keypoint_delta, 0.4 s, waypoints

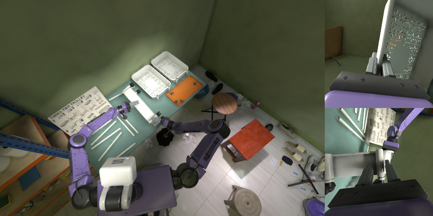R -86 1055 415, -90 13 41, -24 -94 -24, 36. L -223 1023 541, 89 8 45, -6 100 -4, 15. Base. Camera 1259, -2 90 44, 100 2 0

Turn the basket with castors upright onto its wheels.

R559491473 L500500500501485500499515498 B500500500
